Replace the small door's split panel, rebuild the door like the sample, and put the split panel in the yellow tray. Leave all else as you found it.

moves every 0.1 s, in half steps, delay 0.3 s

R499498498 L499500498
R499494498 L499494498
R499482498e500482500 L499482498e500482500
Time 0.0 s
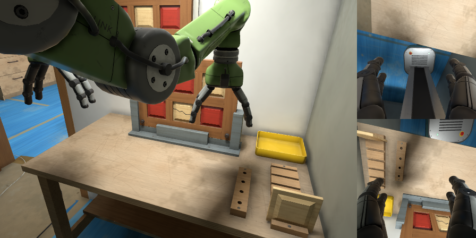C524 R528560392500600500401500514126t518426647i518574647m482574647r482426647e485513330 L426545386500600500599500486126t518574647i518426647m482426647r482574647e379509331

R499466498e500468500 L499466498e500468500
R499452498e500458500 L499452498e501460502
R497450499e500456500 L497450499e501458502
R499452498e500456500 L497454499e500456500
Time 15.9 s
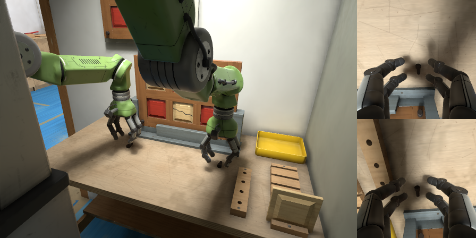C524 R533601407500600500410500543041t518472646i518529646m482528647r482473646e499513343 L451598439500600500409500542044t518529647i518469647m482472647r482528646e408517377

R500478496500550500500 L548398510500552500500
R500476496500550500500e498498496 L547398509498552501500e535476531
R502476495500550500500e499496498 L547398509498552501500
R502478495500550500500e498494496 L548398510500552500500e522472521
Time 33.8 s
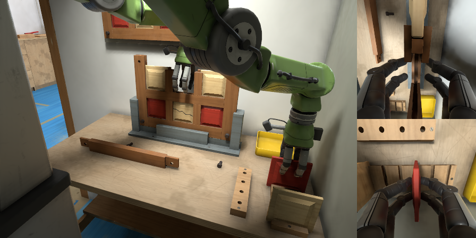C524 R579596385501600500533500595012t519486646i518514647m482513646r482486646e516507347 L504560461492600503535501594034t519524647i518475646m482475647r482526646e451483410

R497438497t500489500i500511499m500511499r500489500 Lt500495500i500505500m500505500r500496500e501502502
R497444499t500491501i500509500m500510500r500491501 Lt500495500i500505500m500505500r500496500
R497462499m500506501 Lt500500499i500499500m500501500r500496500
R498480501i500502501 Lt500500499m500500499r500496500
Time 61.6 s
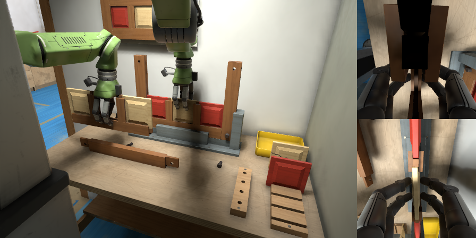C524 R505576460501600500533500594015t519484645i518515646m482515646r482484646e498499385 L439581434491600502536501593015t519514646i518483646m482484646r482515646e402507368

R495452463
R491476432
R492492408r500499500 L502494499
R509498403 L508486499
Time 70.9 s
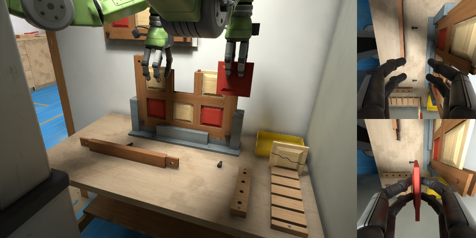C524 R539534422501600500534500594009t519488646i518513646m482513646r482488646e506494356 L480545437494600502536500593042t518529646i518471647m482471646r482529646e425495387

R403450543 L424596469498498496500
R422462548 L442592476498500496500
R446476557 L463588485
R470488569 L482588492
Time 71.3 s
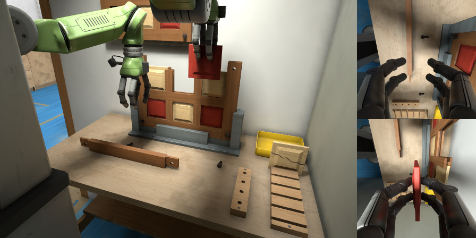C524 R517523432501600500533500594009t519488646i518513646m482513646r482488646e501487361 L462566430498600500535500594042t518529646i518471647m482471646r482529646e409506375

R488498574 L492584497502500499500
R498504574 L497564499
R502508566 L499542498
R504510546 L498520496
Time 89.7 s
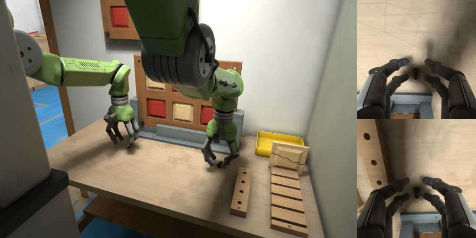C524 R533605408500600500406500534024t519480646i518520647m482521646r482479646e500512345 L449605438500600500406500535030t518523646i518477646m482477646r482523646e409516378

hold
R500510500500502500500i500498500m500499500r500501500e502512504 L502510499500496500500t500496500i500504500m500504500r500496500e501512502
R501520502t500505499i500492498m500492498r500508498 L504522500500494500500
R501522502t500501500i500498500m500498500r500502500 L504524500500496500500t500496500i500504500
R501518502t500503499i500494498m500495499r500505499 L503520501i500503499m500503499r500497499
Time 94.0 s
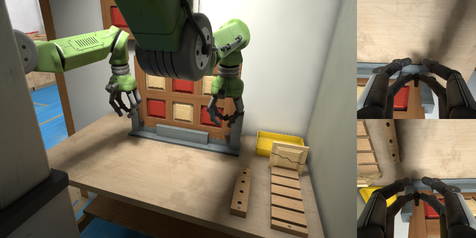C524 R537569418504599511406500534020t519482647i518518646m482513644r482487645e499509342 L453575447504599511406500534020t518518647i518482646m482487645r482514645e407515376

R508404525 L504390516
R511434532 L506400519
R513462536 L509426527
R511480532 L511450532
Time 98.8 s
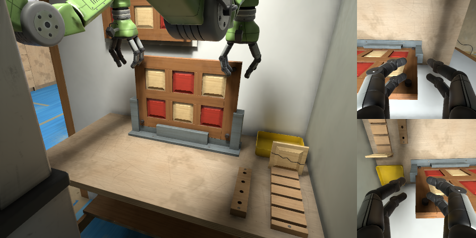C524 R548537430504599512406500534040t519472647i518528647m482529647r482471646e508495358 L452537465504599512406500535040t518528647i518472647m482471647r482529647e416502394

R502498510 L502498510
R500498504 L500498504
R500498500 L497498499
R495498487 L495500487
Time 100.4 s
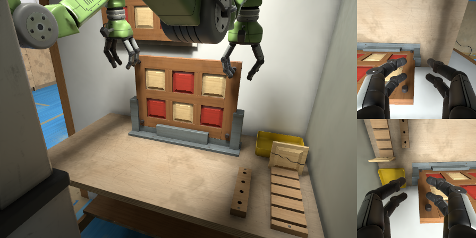C524 R548537425504599511406499535040t519472647i518528647m482528647r482472646e507496354 L450537461504599512406500535040t518528647i518472647m482472647r482528647e413503390

R532534474497542503500t500506498i500492498m500492498r500507498 L489516468
R535538470497546503500t500501500i500499500m500499500r500502500 L490512476
R536540472499548503500t500503499i500496499m500496499r500504499 L495506487
R536540472499548503500t500498501i500502501m500502501r500499501
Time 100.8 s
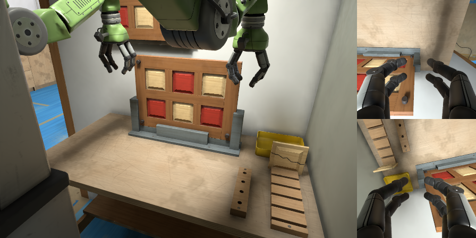C524 R552542421504599510416498554031t519477647i518523647m482523647r482476646e507498353 L447540453504599512406500535040t518528647i518472647m482472647r482528647e410506384

R537538474499548503500 L499500498
R539536475499548503500
R541536479499548503500m500501500
R544536482499548503500
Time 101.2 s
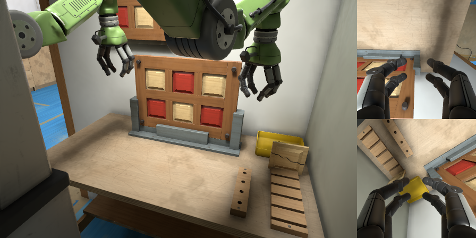C524 R560551415504600507440497580026t519479646i518520646m482521646r482479646e509502352 L446542451504599512406500535040t518528647i518472647m482472647r482528647e409507381

R546536485499548503500
R547536487497548503500
R547536487497548503500
R546534485499548503500
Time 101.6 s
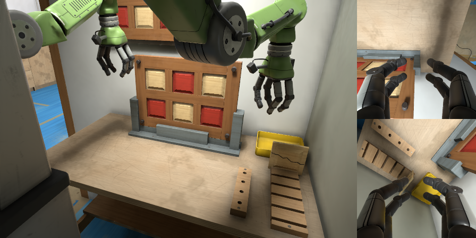C524 R570559411504600504473497596028t519478647i518521647m482522647r482478646e513504353 L446542451504599512406500535040t518528647i518472647m482472647r482528647e409507381

R546534485499548503500
R544536486498546501500
R534542488500536500500
R523546493500524500500
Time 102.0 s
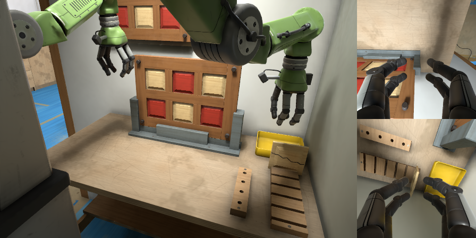C524 R580568408501600501510499600028t519478647i518521647m482522647r482478646e520505356 L446542451504599512406500535040t518528647i518472647m482472647r482528647e409507381

R511540495500514500500
R501530497
R497516499
R497504499
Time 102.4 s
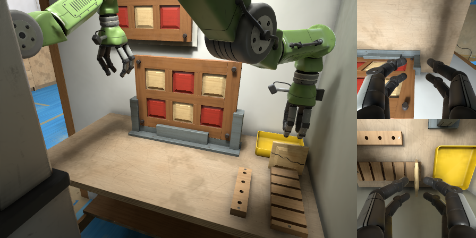C524 R587577406500600500533500594028t519478647i518521647m482522647r482478646e527504359 L446542451504599512406499535040t518528647i518472647m482472647r482528647e409507381

hold
hold
hold
hold
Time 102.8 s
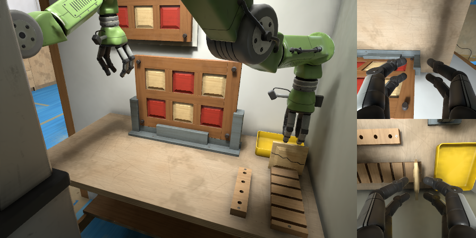C524 R587581406500600500534500594028t519478647i518521647m482522647r482478646e527505359 L446542451504599512406499535040t518528647i518472647m482472647r482528647e409507381

R499516498t500505500i500495500m500495500r500505500
R501534497
R501538497t500505500i500495500m500495500r500505500
R499534498t500505500i500495500m500495500r500505500
R497520499t500505500i500495500m500495500r500505500
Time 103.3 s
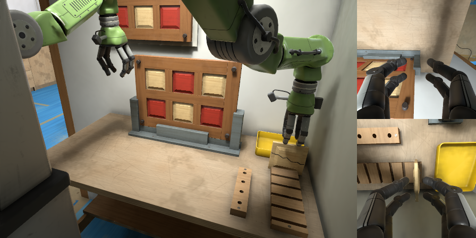C524 R588584406500600500534500594023t519480647i518519647m482520647r482480647e528505359 L446542451504599512406499535040t518528647i518472647m482472647r482528647e409507381

R497506499t500505500i500495500m500495500r500505500
Rt500505500i500495500m500495500r500505500
Rt500505500i500495500m500495500r500505500
Rt500501500i500497500m500495500r500505500
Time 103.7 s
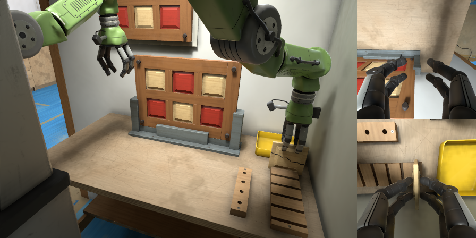C524 R588590406500600500534500594011t519487647i518514647m482514647r482486647e529505361 L446542451504599512406499535040t518528647i518472647m482472647r482528647e409507381

Rt500506498i500491497m500492497r500508497
Rt500517491i500476486m500477487r500523487
Rt500527483i500463475m500464475r500536475
Rt500529481i500461471m500461472r500539472
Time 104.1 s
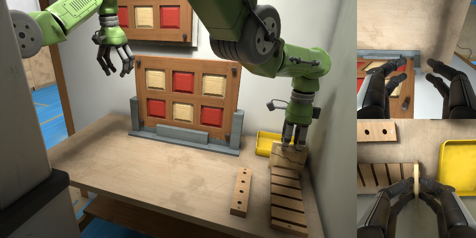C524 R588590406500600500534500594006t519489647i518511648m482511648r482489647e529505361 L446542451504599512406499535040t518528647i518472647m482472647r482528647e409507381

Rt500528482i500461472r500538473
hold
hold
hold
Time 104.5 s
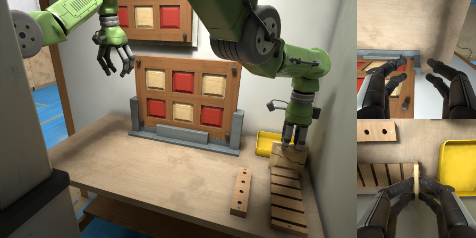C524 R588590406500600500534500594001t519492646i518509646m482509646r482491646e529505361 L446542451504599512406499535040t518528647i518472647m482472647r482528647e409507381

R497480499
R497458499
R499436498
R497420499
R497412499
R497412499
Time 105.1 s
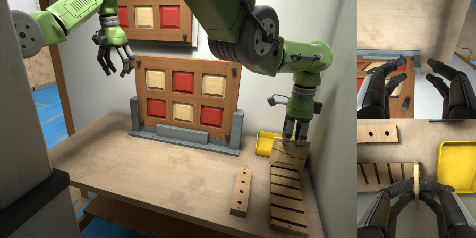C524 R588584406500600501534499594001t519492646i518509646m482509646r482491646e528505360 L446542451504599512406499535040t518528647i518472647m482472647r482528647e409507381

R500416504
R503422512502500499500
R507436527506500498500
R512452545511500495500e514476518 Le501502502
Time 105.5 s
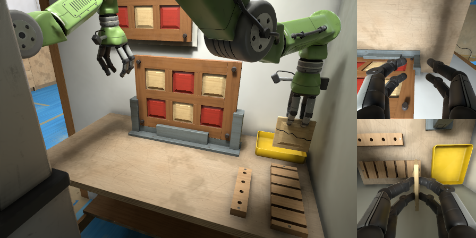C524 R588566406501600501534499594001t519492646i518509646m482509646r482491646e526504358 L446542451504599512406499535040t518528647i518472647m482472647r482528647e409507381

R516470565517500495500
R518486579521500493500
R521492587522500491500
R522492588522500491500
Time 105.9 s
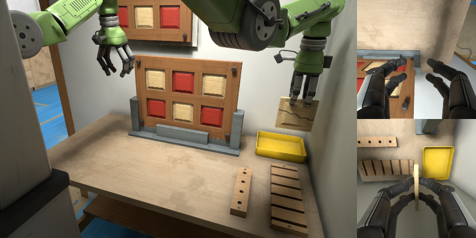C524 R590554414503600507534492594001t519492646i518509646m482509646r482491646e528499361 L446542451504599512406499535040t518528647i518472647m482472647r482528647e409507381

R523492586522500491500
R520492580522500491500
R515494561518500492500
R508494540513500495500
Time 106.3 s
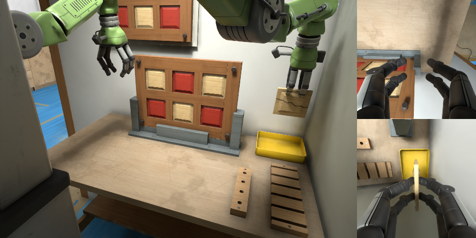C524 R596552433508597522533477591001t519492646i518509646m482509646r482491646e532497367 L446542451504599512406499535040t518528647i518472647m482472647r482528647e409507381

R501496519507500497500
R500496504
hold
hold
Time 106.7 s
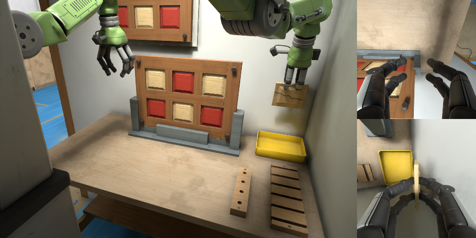C524 R599552446512594532532466588001t519492646i518509646m482509646r482491646e535494372 L446542451504599512406499535040t518528647i518472647m482472647r482528647e409507381

hold
hold
hold
R497496497t500527483
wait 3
R497500499e503504501 L497502499e501500502
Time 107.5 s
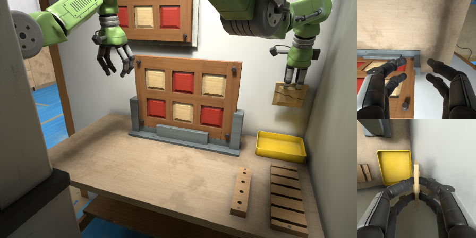C524 R599552446513594533532465588001t519492646i518509646m482509646r482491646e535494372 L446542451504599512406499535040t518528647i518472647m482472647r482528647e409507381

R497510499e503512501 L497510499e501508502
R497522499e503520501 L497522499e501520502
R497534499e503526501 L497534499e501530502
R497532499e500528500 L497536499e501532502
R497526499e500528500 L497530499e501530502
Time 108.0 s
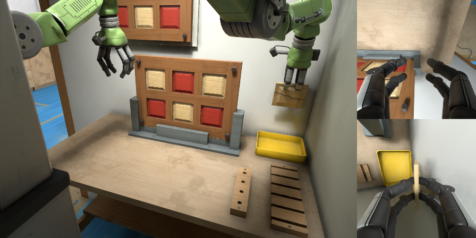C524 R599553446513594533532465588001t519492646i518509646m482509646r482491646e535496372 L446543451504599512406499535040t518528647i518472647m482472647r482528647e409508380

R497524499e503528501 L497528499e501528502
R497528497e501528502 L497528497e501530502
R499526498e503528501 L498528496e503528503
R499528498e501528502 L499528498e501528502
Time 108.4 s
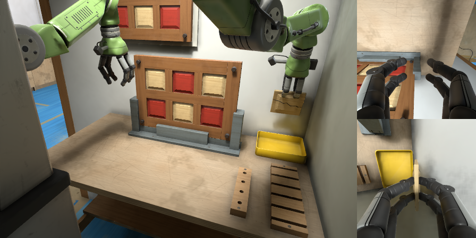C524 R599560446513594533532465588001t519492646i518509646m482509646r482491646e535502372 L446550451504599512406499535040t518528647i518472647m482472647r482528647e409515380

R497526499e503528501 L497528499e502530504
R497526499e500528500 L497526499e502530504
R497524499e500528500 L497528499e502528504
R497524497e503528501 L497528499e502528504
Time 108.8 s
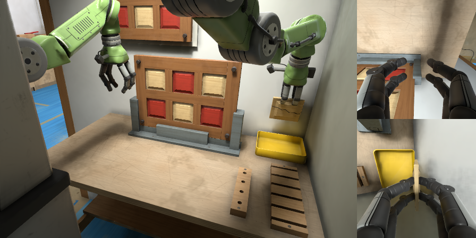C524 R599567446513594533532465588001t519492646i518509646m482509646r482491646e535508372 L446557451504599512406499535040t518528647i518472647m482472647r482528647e409521380

R497524497e503528501 L497526499e502528504
R497528499e503528501 L497528499e502528504
R497526499e503528501 L497530499e501528502
R497524499e503526501 L499528498e502528504
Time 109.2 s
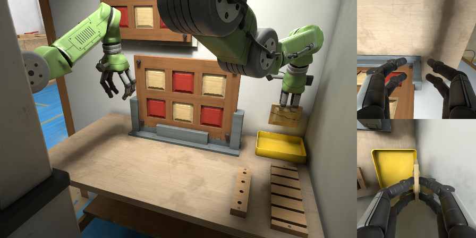C524 R599574446513594533532465588001t519492646i518509646m482509646r482491646e535516372 L446564451504599512406499535040t518528647i518472647m482472647r482528647e409529380

R499522498e503526501 L499524498e503528503
R499524498e503526501 L497526499e502528504
R497526499e503526501 L497528497e501528502
R497524499e503526501 L497526499e501526502
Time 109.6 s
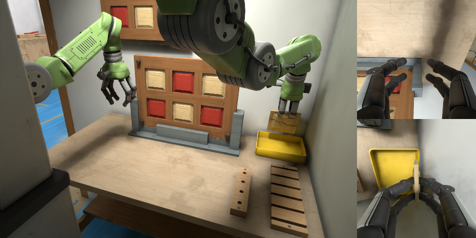C524 R599579446513594533532465588001t519492646i518509646m482509646r482491646e535521372 L446569451504599512406499535040t518528647i518472647m482472647r482528647e409534380

R497524499e503526501 L497526499e502526504
R497524499e501526502 L497526499e502528504
R497524499e503526501 L497526499e502528504
R497522499e503526501 L497522499e503526503
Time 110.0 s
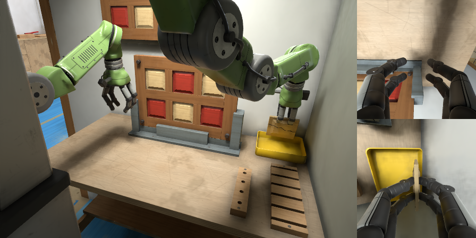C524 R599585446513594533532465588001t519492646i518509646m482509646r482491646e535527372 L446575451504599512406499535040t518528647i518472647m482472647r482528647e409540380

R499512498e503524501 L499514498e504520505
Re501512502
Re503502501 Le502502504
hold
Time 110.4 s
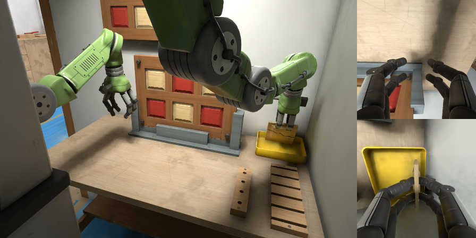C524 R599591446513594533532465588001t519492646i518509646m482509646r482491646e535533372 L446581451504599512406499535040t518528647i518472647m482472647r482528647e409546380

hold
Rt500514493i500478489m500478489r500521489
R497496499t500501500i500499500m500499500r500501500 L497500499
Rt500499500i500501500m500501500r500499500
Rt500499500i500501500m500501500r500499500
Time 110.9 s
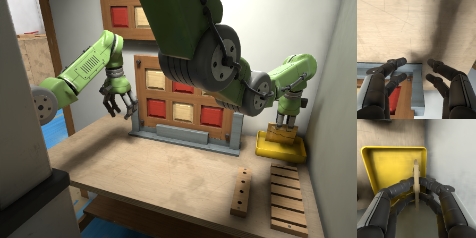C524 R599591446513594533532465588001t519492646i518509646m482509646r482491646e535535372 L446582451504599512406499535040t518528647i518472647m482472647r482528647e409547381

Rt500498499i500501499m500501499r500499499
R497498499t500498499i500502499m500502499r500498499
Rt500491500i500509500m500509500r500491500
R497500497t500486500i500513500m500514500r500486500
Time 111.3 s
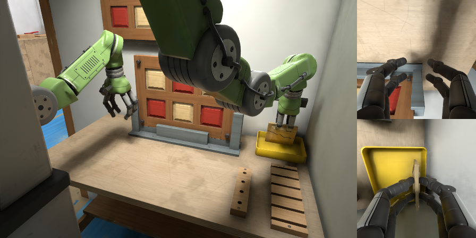C524 R599591446513594533532465588006t519489647i518512647m482511647r482489647e535535372 L446582451504599512406499535040t518528647i518472647m482472647r482528647e409547380

R494508492i500512500
R493518483500498500500t500494500r500493500
R491524478
R489526479
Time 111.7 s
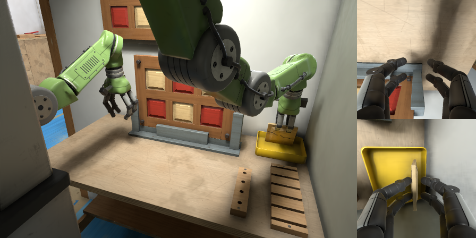C524 R599591446513594533532465588022t519481646i518519647m482519646r482481646e535535372 L446582451504599512406499535040t518528647i518472647m482472647r482528647e409547380

R492526480
R492528482
R493526483
R493524483
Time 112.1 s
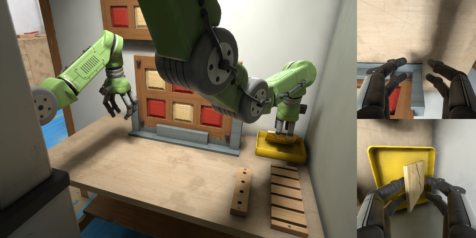C524 R597596442512594533531465588036t519474646i518526646m482525646r482474646e533538369 L446582451504599512406499535040t518528647i518472647m482472647r482528647e409547380

R494514485
R493500488
R494480492
R496462495
